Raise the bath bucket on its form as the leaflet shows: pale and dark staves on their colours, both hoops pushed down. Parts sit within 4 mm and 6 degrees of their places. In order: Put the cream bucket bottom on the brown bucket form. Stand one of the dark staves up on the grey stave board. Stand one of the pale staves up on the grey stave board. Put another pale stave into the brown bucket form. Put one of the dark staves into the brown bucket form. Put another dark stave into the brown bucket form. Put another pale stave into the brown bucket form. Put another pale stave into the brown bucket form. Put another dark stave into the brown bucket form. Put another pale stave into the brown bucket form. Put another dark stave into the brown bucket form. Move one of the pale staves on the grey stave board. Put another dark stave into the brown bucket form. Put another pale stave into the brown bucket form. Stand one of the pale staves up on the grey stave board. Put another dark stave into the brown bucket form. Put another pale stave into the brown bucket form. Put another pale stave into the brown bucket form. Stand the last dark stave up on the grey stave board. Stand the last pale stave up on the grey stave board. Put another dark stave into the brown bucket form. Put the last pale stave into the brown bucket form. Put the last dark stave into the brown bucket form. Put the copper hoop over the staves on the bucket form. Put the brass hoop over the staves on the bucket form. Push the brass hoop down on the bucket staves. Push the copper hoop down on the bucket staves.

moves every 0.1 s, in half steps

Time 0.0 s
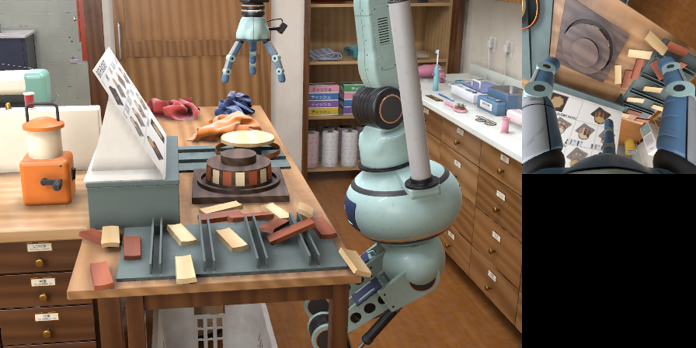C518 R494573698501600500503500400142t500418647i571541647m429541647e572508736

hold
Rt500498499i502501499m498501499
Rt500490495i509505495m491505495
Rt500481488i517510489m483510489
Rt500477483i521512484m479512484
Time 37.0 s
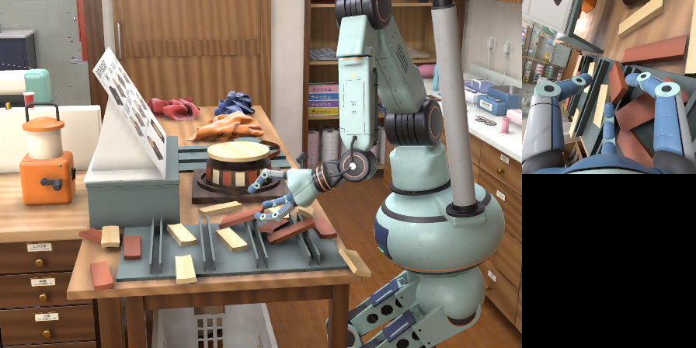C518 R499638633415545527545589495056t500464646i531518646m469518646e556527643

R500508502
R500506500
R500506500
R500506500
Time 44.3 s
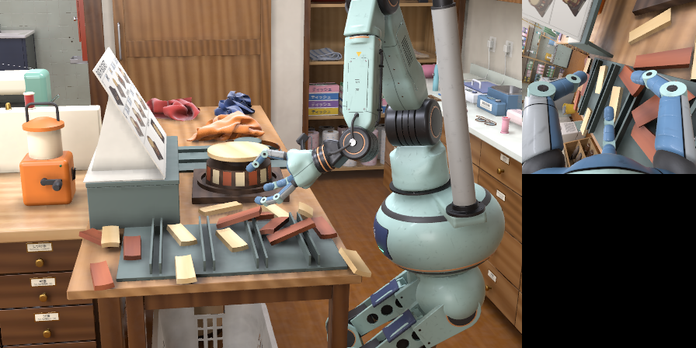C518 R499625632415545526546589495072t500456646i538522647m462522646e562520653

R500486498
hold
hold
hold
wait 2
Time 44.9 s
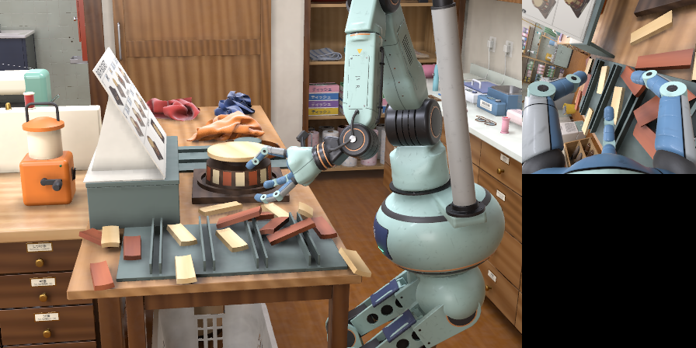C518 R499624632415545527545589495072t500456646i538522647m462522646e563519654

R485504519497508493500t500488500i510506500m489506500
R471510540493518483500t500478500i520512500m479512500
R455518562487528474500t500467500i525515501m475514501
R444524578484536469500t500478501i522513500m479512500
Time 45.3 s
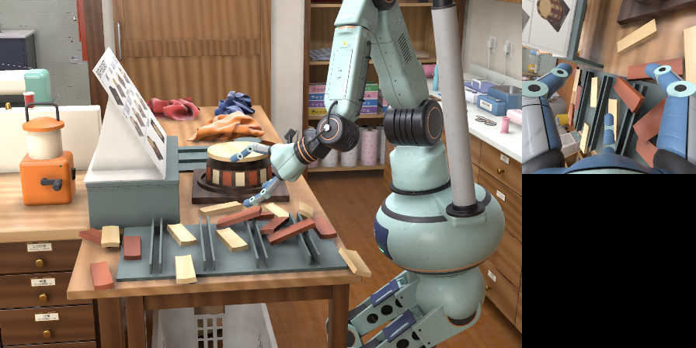C518 R492628642427559536556581481125t500428647i560535648m440535647e561518659

R437524586479540465500t500489500i513507499
R436524588475542466500t500494499
R436524588472542469500t500496499m498501500
R438526588472540473500
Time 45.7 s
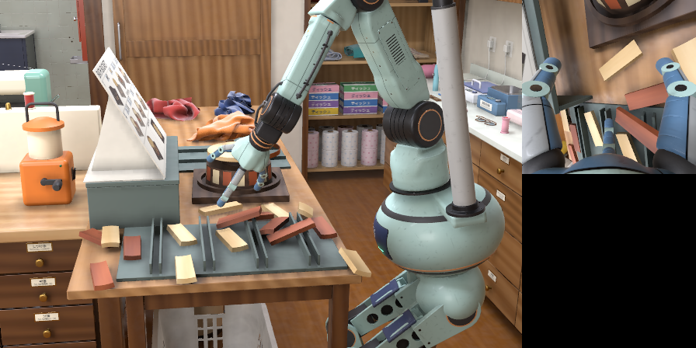C518 R479634661457581540562559448142t500419647i569540647m431540647e556518668

R439526585471540475500t500501500
R446524578471536479500
R464518554479524488500t500501500
R479514531489514494500
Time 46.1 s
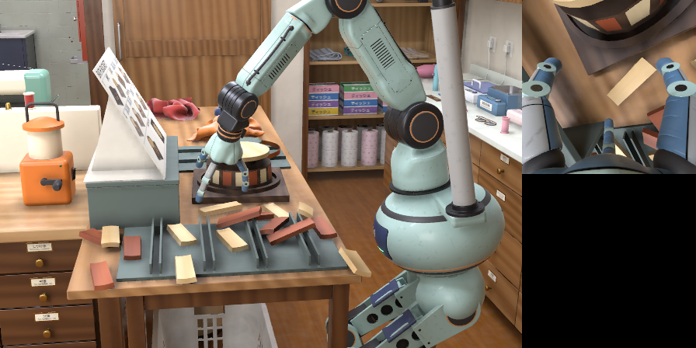C518 R470639675476592532554540426142t500421647i569540647m431540647e547522673

R494510511
R498508502
hold
R500500500500500500500
hold
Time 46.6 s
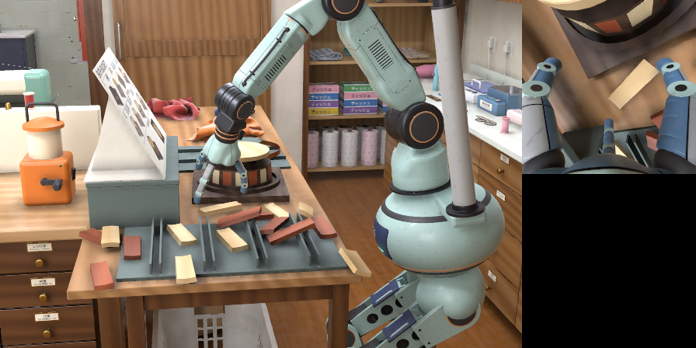C518 R469640676477592532553539425142t500421647i569540647m431540647e545523674

hold
hold
R502502500500502500500
R502508502
R503510504500504500500
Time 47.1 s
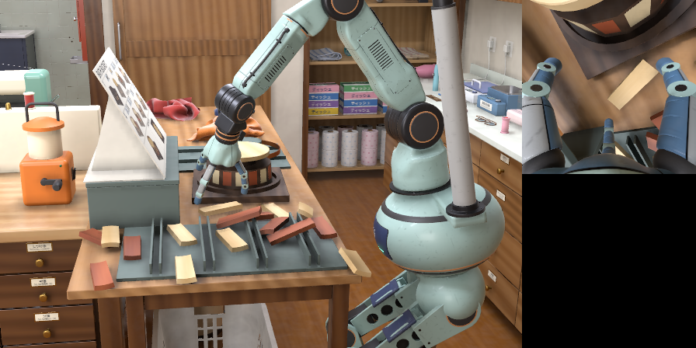C518 R470641676478592532552539424142t500421647i569540647m431540647e545524674

R501510504500504500500
R501510504500504500500
R501510504500504500500
R503512504500504500500
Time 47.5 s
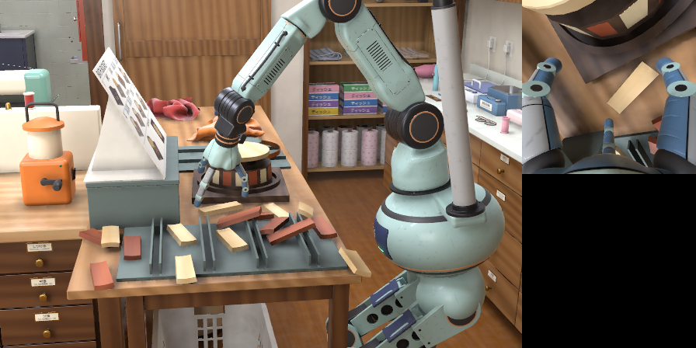C518 R470644677479592533550539423142t500421647i569540647m431540647e543525674

R503512504500504500500
R500512502
R500510500
R500510500
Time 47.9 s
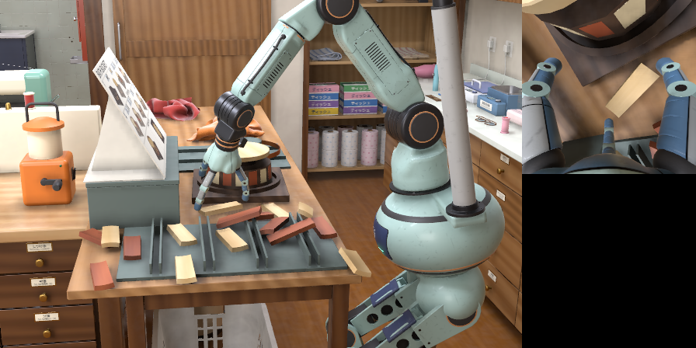C518 R470646678479592533549539422142t500421647i569540647m431540647e542526673

R500510500
R500510500
R500510500
R500508500
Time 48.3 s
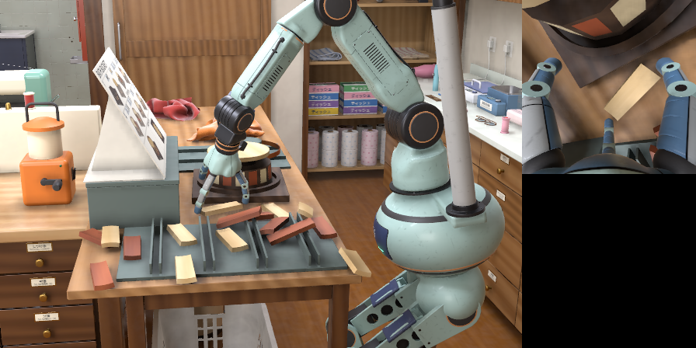C518 R470648678479592533549539422142t500421647i569540647m431540647e541527673

R500508500
R500506500
R500506500
R500506500
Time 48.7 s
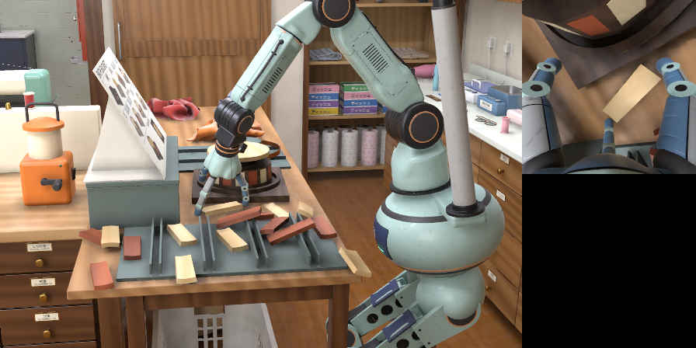C518 R470650678479592533549539422142t500421647i569540647m431540647e540527673

R500506500
R500504500
R500500500
hold
Ri500501500
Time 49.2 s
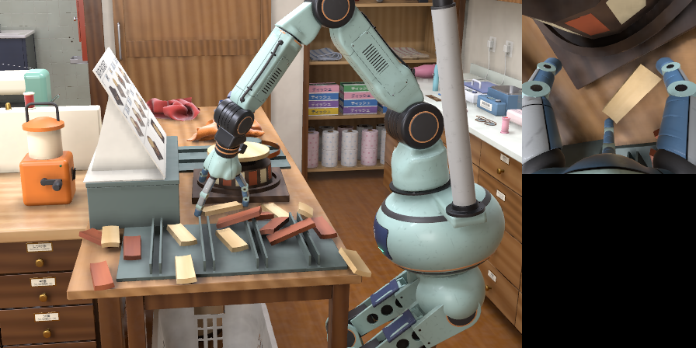C518 R470650678479592533549539422142t500421647i569539647m431540647e540527673

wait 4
R500498500t500506500i495498500m505497500
Rt500512500i490495500m510494500
R500500500t500511500i490494500m509495500
Rt500502500i499499500m501500500
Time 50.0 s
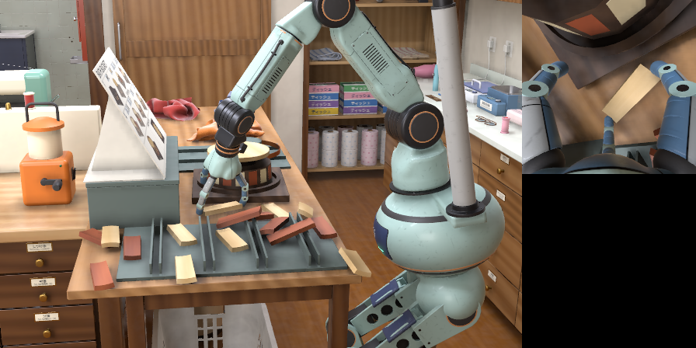C518 R470650678479592533549539422125t500431647i562535647m438535647e540527673

Rt500499501i496498502m504498502
Rt500503502i490495503m510495503
Rt500507502i487493503m513493503
Rt500507501i486493501m514493501
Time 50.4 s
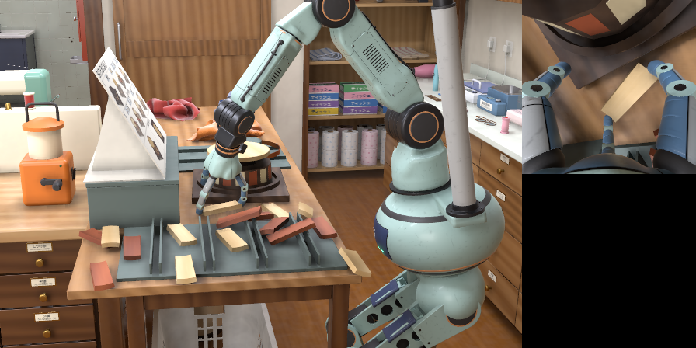C518 R470650678479592533549539422120t500434649i561532648m439532648e540527673

Rt500506500i486495501
Rm514496501
hold
hold
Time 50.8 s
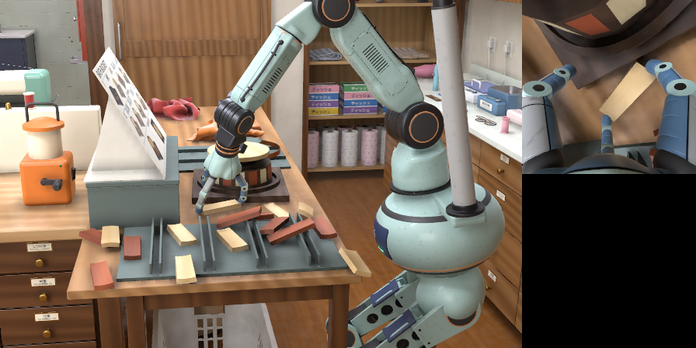C518 R470650678479592533549539422114t500440649i560530648m439530648e540527673

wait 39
R500502500
hold
hold
hold
hold
R500494500
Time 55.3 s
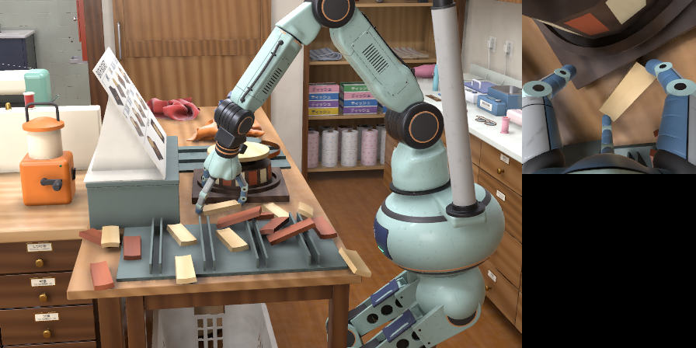C518 R470650678479592533549539422114t500440649i560530648m439530648e540527673

R500484500
R500470500
R503458493
R508454470503502495500
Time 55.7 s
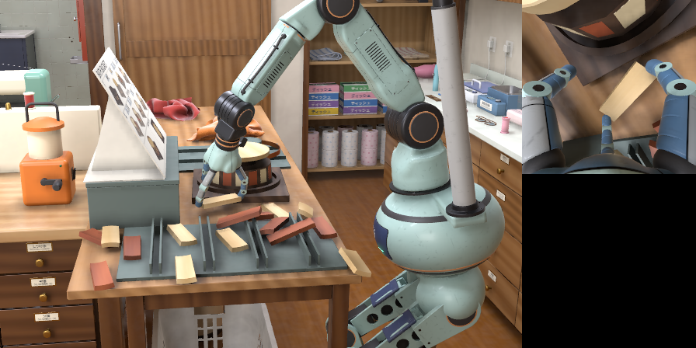C518 R471644677479592533549539422114t500440649i560530648m439530648e543525673

R515456442505504493500
R519460421507506493500
R523464408507508493500
R525476399506508491500
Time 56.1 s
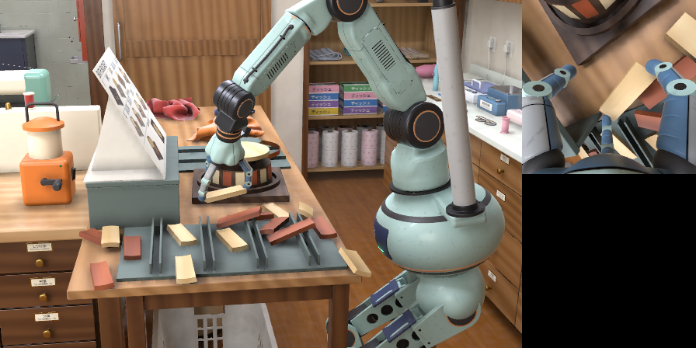C518 R475635662485591538547541422114t500440649i560530648m439530648e546524668

R525488397506506489500
R527496397506506489500
R528500393506508491500
R528502393506508491500
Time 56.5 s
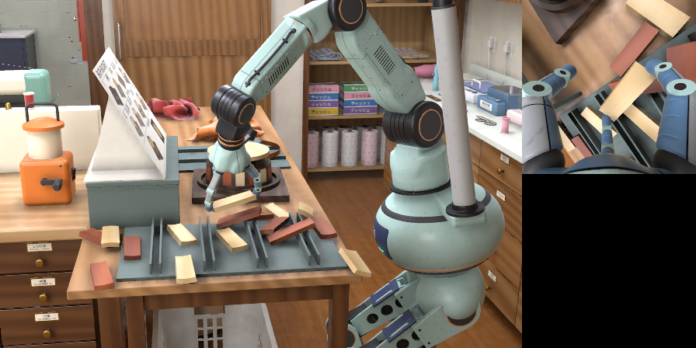C518 R480633639493590543546541422114t500440649i560530648m439530648e543529656

R526504395506506489500
R525508397506506489500
R525514397504506491500
R526520401504506491500
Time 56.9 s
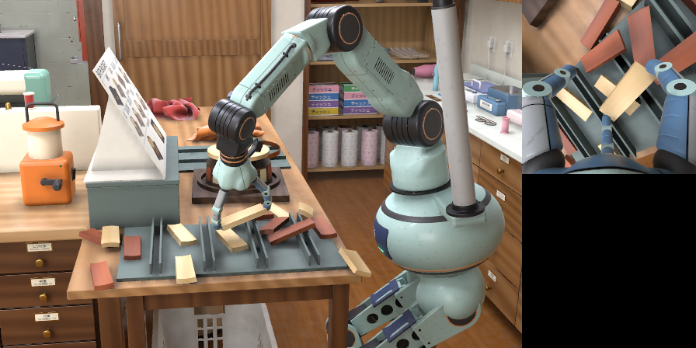C518 R486635616502588548546542421114t500440649i560530648m439530648e539540642

R525524410504506491500
R516524434503504493500
R509522462501504496500
R503516485
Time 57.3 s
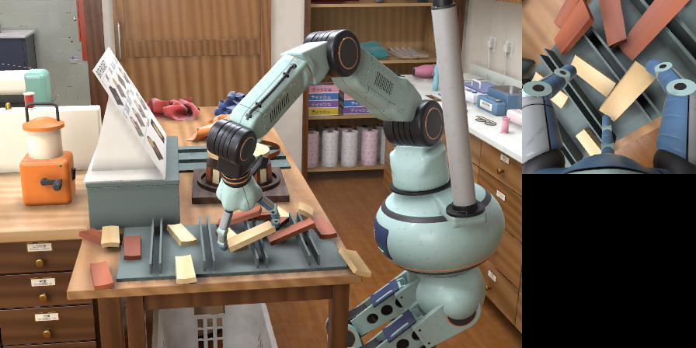C518 R490639602508586550545542421114t500440649i560530648m439530648e537551631

R501510496
hold
hold
hold
R500502500
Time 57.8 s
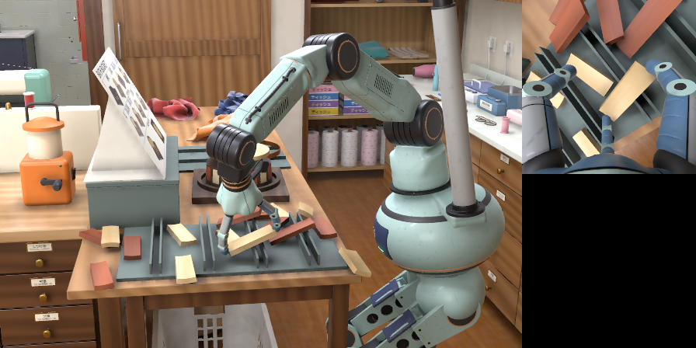C518 R490641601509586550545541421114t500440649i560530648m439530648e537552630

R498504498
R496506499
R496508499
R498508498
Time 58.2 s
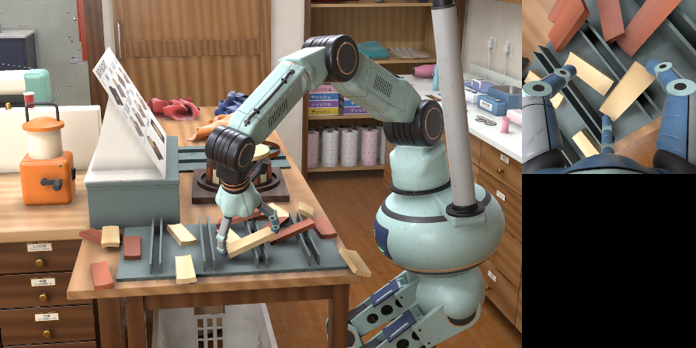C518 R490642601509586550545541421114t500440649i560530648m439530648e536553630

R498506498
R498506500
R500506500
R500498500
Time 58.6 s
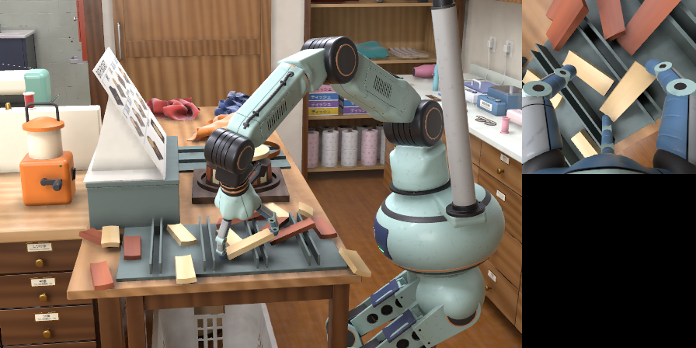C518 R489643601509586550545541421114t500440649i560529648m439530648e536554630

hold
R500498500
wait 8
Ri488497502m513496502
Rt500498500i490498502m511498502
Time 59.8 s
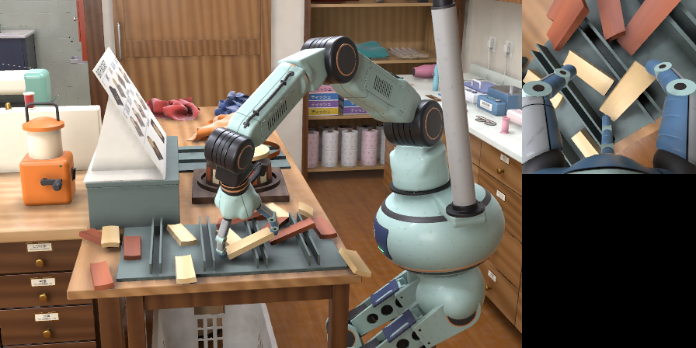C518 R489643601509586550545541421113t500440649i560529648m439530648e536554630

Rt500491500i498503501m503502501
Rt500486498i506507499m495507499
Rt500486498i507508499m493508499
Rt500490498i507508498m493508498
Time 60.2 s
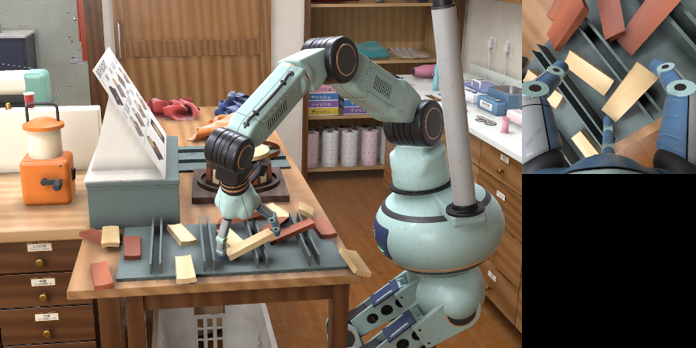C518 R489643601509586550545541421131t500427647i565535648m436535648e536554630

Ri503505499m496504499
Ri501502500m499502500
hold
Rt500501500i500499500m501500500
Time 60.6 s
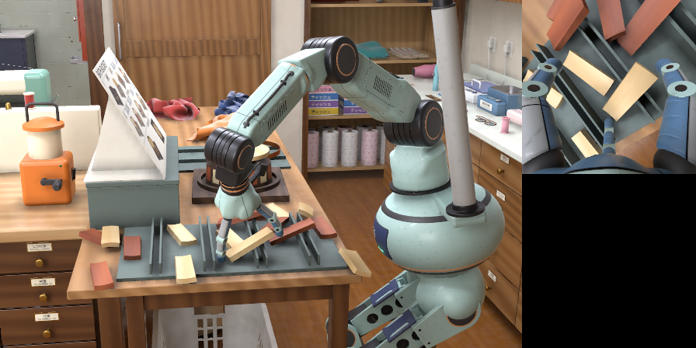C518 R489643601509586550545541421139t500423646i568539647m433539647e536554630

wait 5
R500498500
R498492500
R496482499500498500500
R493470497502494502500t500501500i499500500m501499500
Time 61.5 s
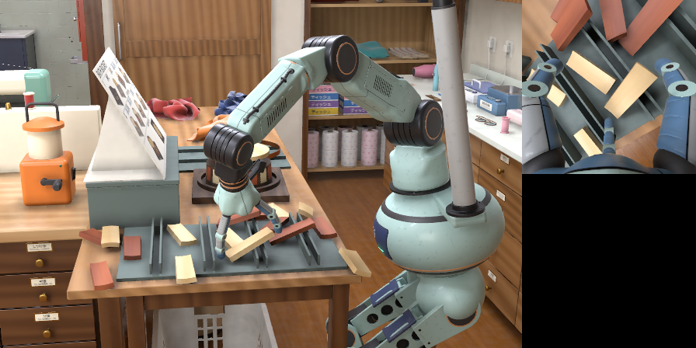C518 R489640601508586550546542421139t500423646i568539647m433539647e536553630

R501468496505480507500t500512500i490495500m510494500
R513476495511458514500m510494500
R524484497514442520500t500510500i491495500m510494500
R528488499515434526500t500505500i491495500m509495500
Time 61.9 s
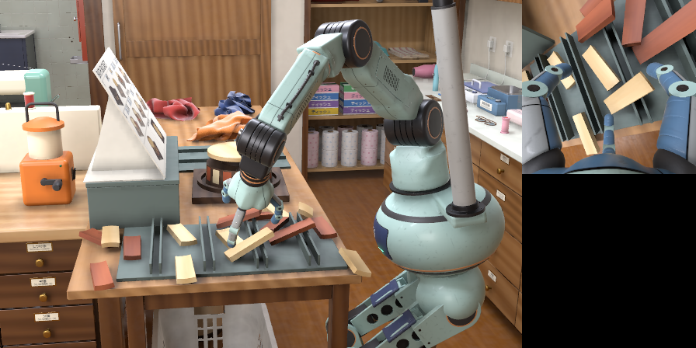C518 R491635600481581555563553443114t500435647i557533647m444532647e544545630

R529488501512430528500t500504500i491495500m510494500
R531488500508428529500t500505500i491495500m510494500
R529488502504430530500t500506500i491495500m510494500
R527490505499432529500t500508500i491494500m510494500
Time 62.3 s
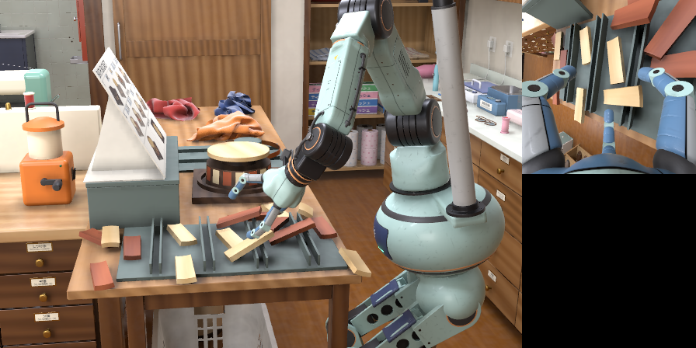C518 R496632600438569537569570483092t500442647i546527647m456525647e556531636

R527490505496430529500t500508500i490494500m510494500
R525490505491430528500t500509500i490494500m510494500
R525490505489430527500t500508500i490494500m505498500
R524492508487430525500t500511500i495497500m505497500
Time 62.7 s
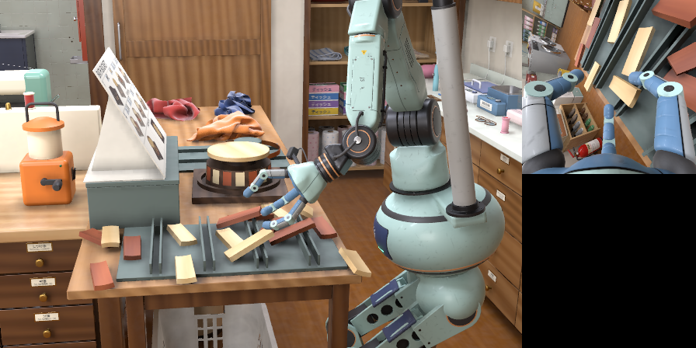C518 R501630600417555494555583510068t500453647i534520647m466520647e563522647

R520496506485442519500t500512500i496498500
R515500503488458512500t500503500i495497499m506497499
R508504500493476507500t500510498i484491495m516491495
R502506500t500505499i494497498m505497498
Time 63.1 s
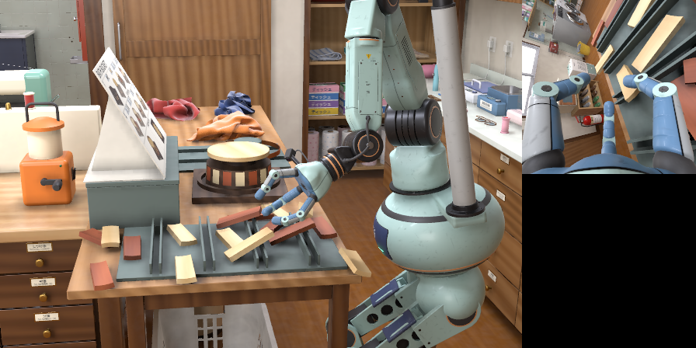C518 R504630600418547468544588518045t500464646i524514645m476514645e562519653

Rt500512498i490494497m510494497
Rt500498501i508505502m491505502
hold
Rt500495501
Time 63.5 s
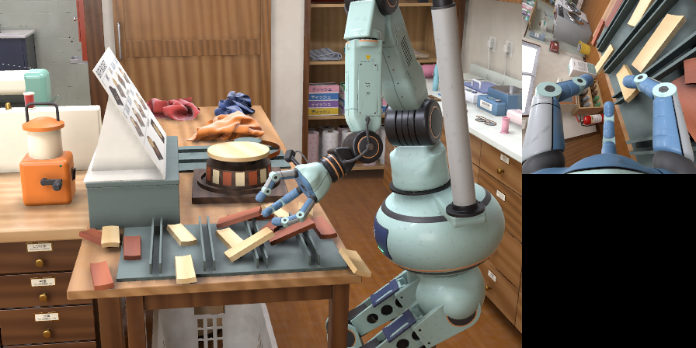C518 R504630600418547468544588517052t500465646i529517646m471517646e561520653

hold
hold
R500502500
R500510502500498498500
R499518504
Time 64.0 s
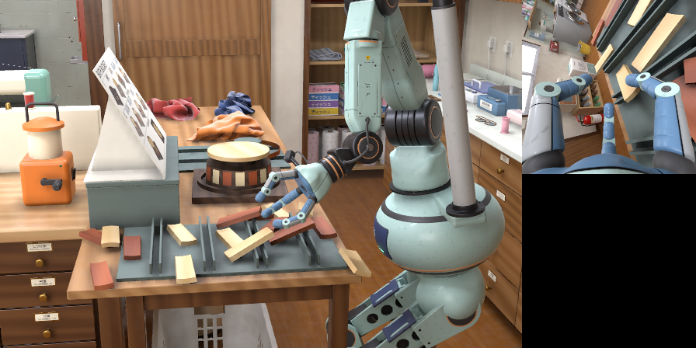C518 R504631600418548467544588518056t500464646i531518646m469518646e561520652

R497524507502500498500
R499526504
R498520502
R500512502
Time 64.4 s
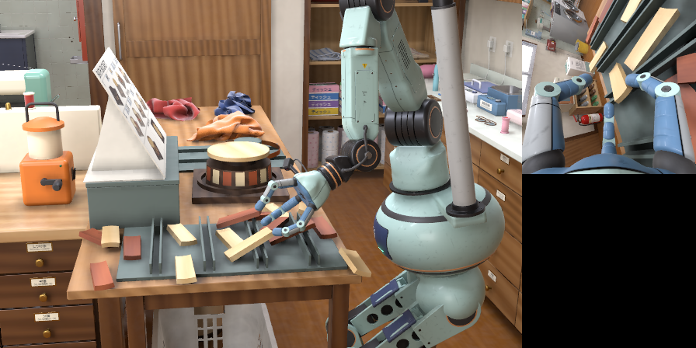C518 R503636601419549468545587518056t500464646i531518646m469518646e558523649

hold
hold
hold
R500504500
R500508500
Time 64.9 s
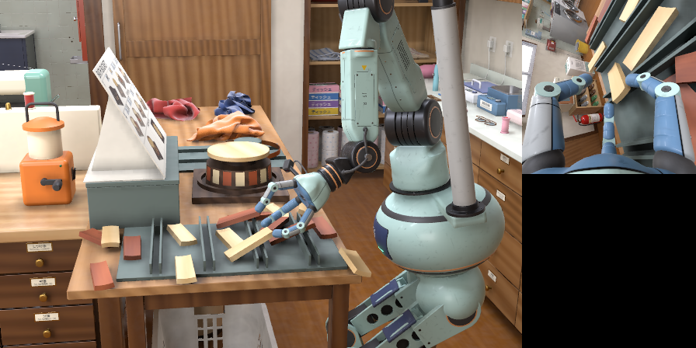C518 R504637601419549468545587518056t500464646i531518646m469518646e558523648

R500512500
R500514500
R500512502
R502510502
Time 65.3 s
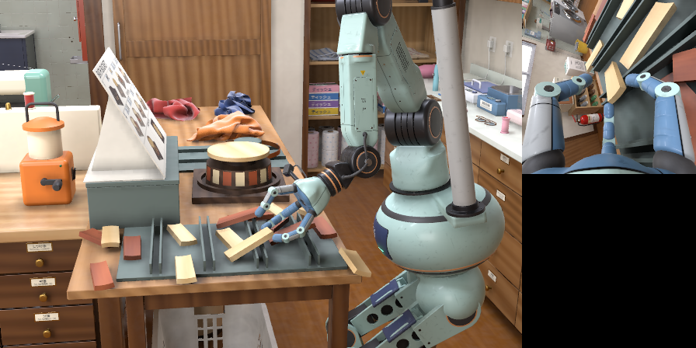C518 R504639601419549468545587518056t500464646i531518646m469518646e556525646

R502506500
hold
hold
Rt500505500i496497500m504498500
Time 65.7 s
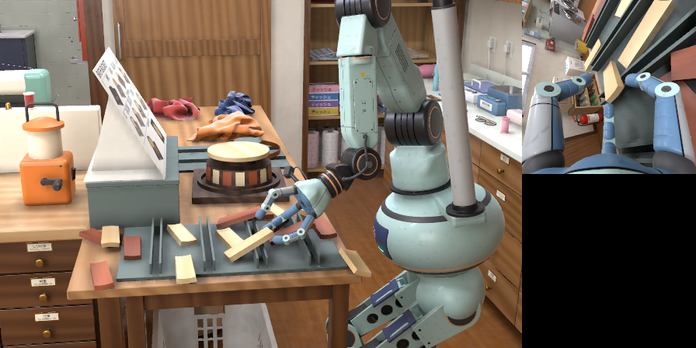C518 R504640601419549468545587518056t500464646i531518646m469518646e556526645

Rt500501500i499499500m501500500
Rt500504499i494497499m505497499
Rt500504500i496498500m503498500
Rm503498501
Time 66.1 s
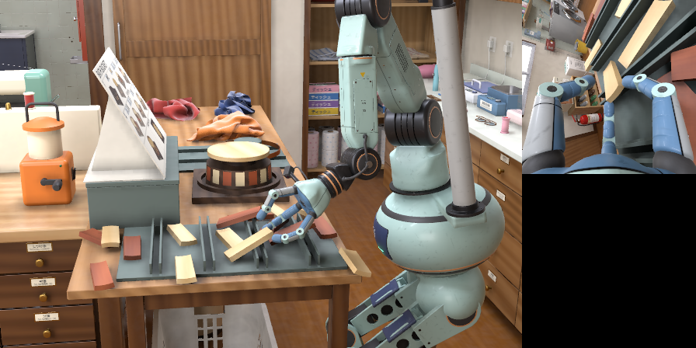C518 R504640601419549468545587518045t500469646i526515646m473516646e556526645

Rt500503501i497498501m502499501
Rt500504501i497498501m503498501
Rt500501500i499500500m501499500
Rt500503499i495497498m506497498
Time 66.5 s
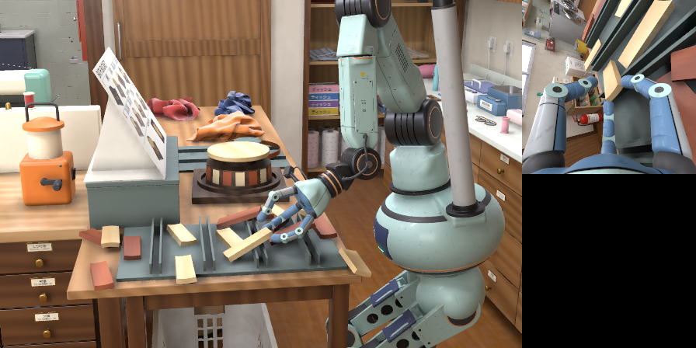C518 R504640601419549468545587518042t500473647i525514647m474514647e556526645

Rt500506497i490495495m511494495
Rt500508497i488493495m513493495
hold
Rt500502499i489496496m511497496
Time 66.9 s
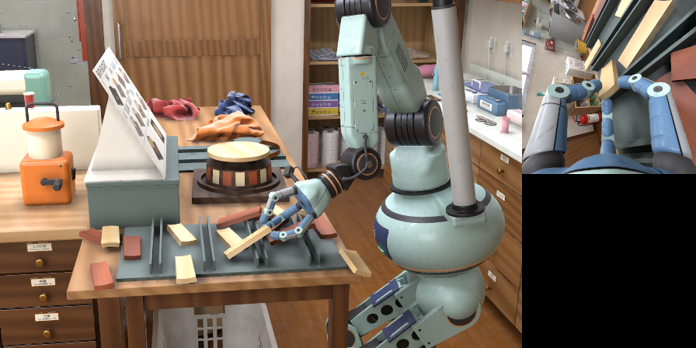C518 R504640601419549468545587518024t500480644i518509644m481509644e556526645

Rt500503499i488496496m512497496
Rt500494503i506505504m494504504
hold
Ri508505504
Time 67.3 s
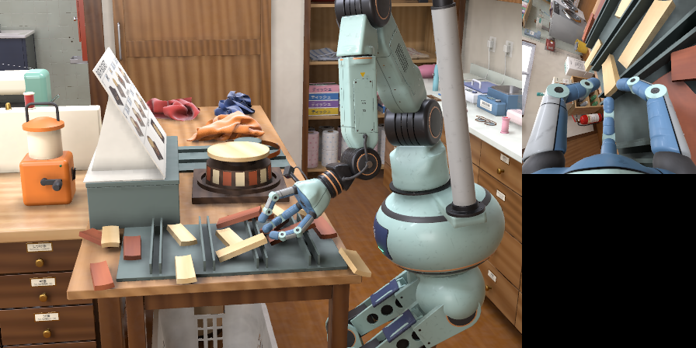C518 R504640601419549468545587518031t500475646i520512646m480511646e556526645

Rm497502501
hold
Rt500494500i506503500m495503500
Rt500489500i510506500m490506500
hold
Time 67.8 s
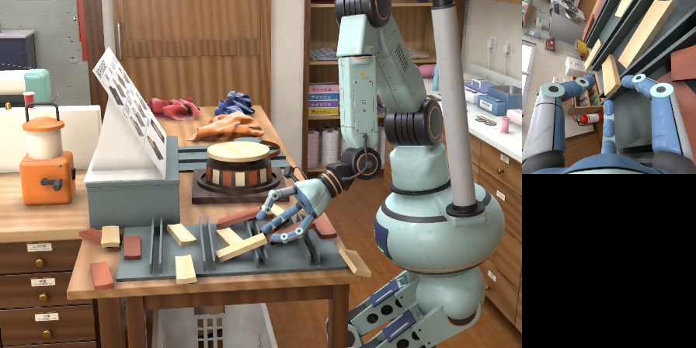C518 R504640601419549468545587518049t500467647i528516647m472516647e556526645

hold
Ri502501500
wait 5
R500498500
hold
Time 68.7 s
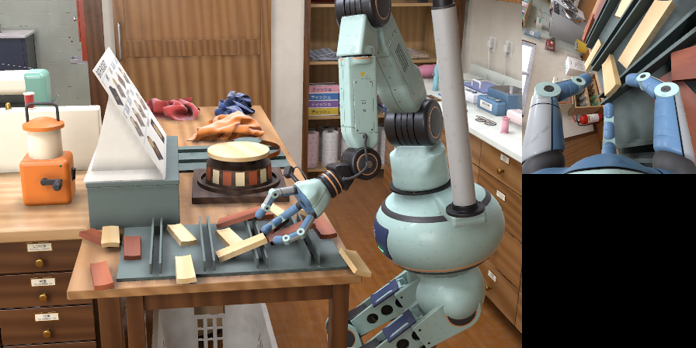C518 R504640601419549468545587518057t500464647i531518647m468518647e556526645

R500496500
R500492500
R500486500
R500486500
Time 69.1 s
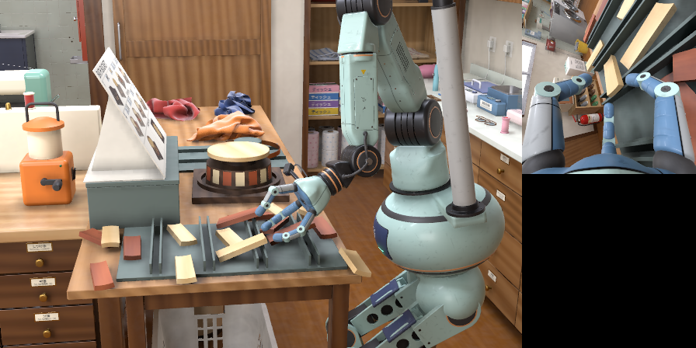C518 R504638601419549468545587518057t500464647i531518647m468518647e557524647

R500490500
R500494500
hold
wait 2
Rt500492500i507504500m493504500
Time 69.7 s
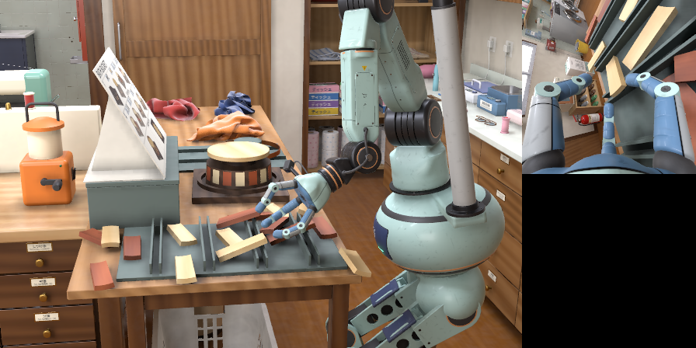C518 R504637601419549468545587518057t500464647i531518647m468518647e558523648

hold
hold
hold
hold
hold
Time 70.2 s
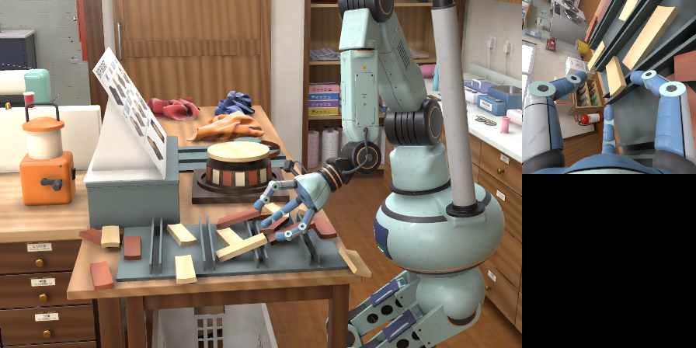C518 R504637601419549468545587518072t500456646i538522647m462522647e558523648

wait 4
R500498500
R500492500
R500482500
R500468500
